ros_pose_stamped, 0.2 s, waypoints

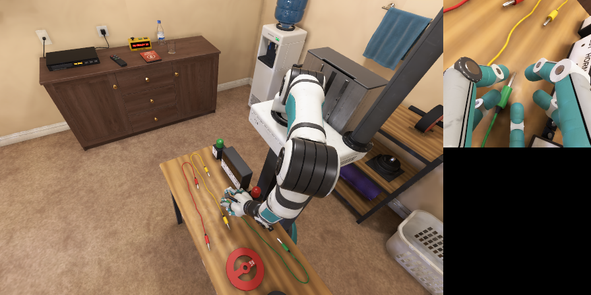R 271 19 57, 17 -74 -65, -97 -1 -24, 42, tips 0 -29 147, 27 -9 147, 17 23 146, -17 23 147, -27 -9 147. Base. Camera 555 425 931, -32 -60 -73, -91 41 6
pose: {position: {x: 0.2714, y: 0.0194, z: 0.0575}, orientation: {x: 0.611, y: -0.671, z: 0.365, w: 0.208}}
gripper: {position: 0.0415}
thumb: {thumb_x: 0.0000, thumb_y: -0.0290, thumb_z: 0.1467}
index: {index_x: 0.0270, index_y: -0.0090, index_z: 0.1466}
middle: {middle_x: 0.0165, middle_y: 0.0231, middle_z: 0.1464}
ring: {ring_x: -0.0171, ring_y: 0.0234, ring_z: 0.1466}
little: {little_x: -0.0271, little_y: -0.0091, little_z: 0.1466}
base: {forward: 0.0000, left: 0.0000, turn_left: 0.000}

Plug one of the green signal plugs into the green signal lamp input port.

pose: {position: {x: 0.2708, y: 0.0192, z: 0.0556}, orientation: {x: 0.612, y: -0.670, z: 0.365, w: 0.208}}
gripper: {position: 0.0416}
thumb: {thumb_x: 0.0000, thumb_y: -0.0283, thumb_z: 0.1456}
index: {index_x: 0.0269, index_y: -0.0086, index_z: 0.1463}
middle: {middle_x: 0.0163, middle_y: 0.0230, middle_z: 0.1463}
ring: {ring_x: -0.0173, ring_y: 0.0237, ring_z: 0.1467}
little: {little_x: -0.0270, little_y: -0.0087, little_z: 0.1463}
base: {forward: -0.0001, left: 0.0004, turn_left: 0.000}
